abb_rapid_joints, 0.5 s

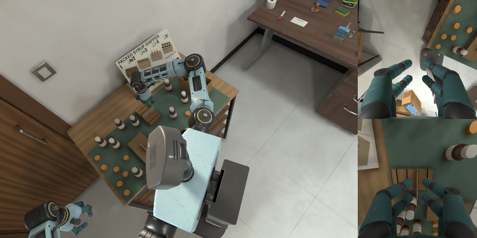R joints 108 71 -117 100 -86 80 50, 463 -375 156, 0 -1 -100, -92 38 0, 18, tips 19 -17 131, 19 17 131, -19 17 131, -19 -17 131. L joints -13 126 28 118 -54 83 -51, 386 275 329, 0 0 -100, 0 -100 0, 20, tips 19 18 131, 19 -18 131, -19 -18 131, -19 18 131. Torso joints 780. Base. Camera -62 119 1148, 27 -39 -88, -92 -36 -12
T_ROB_R: MoveAbsJ [108.2,70.6,-117.1,100.2,-86.5,79.7,50.4], vmax, fine, tool0;
T_ROB_R: g_MoveTo 17.8;
T_ROB_R: Set_thumb [18.6,-16.8,130.7];
T_ROB_R: Set_index [18.6,17.2,131.0];
T_ROB_R: Set_middle [-18.6,17.1,131.3];
T_ROB_R: Set_ring [-18.6,-16.9,130.8];
T_ROB_L: MoveAbsJ [-13.1,126.3,28.1,118.2,-53.7,82.9,-50.7], vmax, fine, tool0;
T_ROB_L: g_MoveTo 19.5;
T_ROB_L: Set_thumb [18.6,17.7,131.2];
T_ROB_L: Set_index [18.6,-18.1,131.1];
T_ROB_L: Set_middle [-18.6,-18.1,131.1];
T_ROB_L: Set_ring [-18.6,18.1,131.1];
Set_torso [779.9];
Set_base [0.0,0.0,0.0];

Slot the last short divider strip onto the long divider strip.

T_ROB_R: MoveAbsJ [105.3,65.8,-116.8,98.3,-85.6,76.4,53.4], vmax, fine, tool0;
T_ROB_R: Set_thumb [18.6,-16.9,130.7];
T_ROB_R: Set_index [18.6,16.9,130.8];
T_ROB_R: Set_middle [-18.6,17.2,131.3];
T_ROB_R: Set_ring [-18.6,-17.0,130.7];
T_ROB_L: MoveAbsJ [-13.0,126.2,28.1,118.3,-53.7,83.0,-50.8], vmax, fine, tool0;
T_ROB_L: g_MoveTo 19.8;
T_ROB_L: Set_thumb [18.6,17.9,131.3];
T_ROB_L: Set_index [18.6,-18.6,131.4];
T_ROB_L: Set_middle [-18.6,-18.6,131.4];
T_ROB_L: Set_ring [-18.6,18.6,131.4];
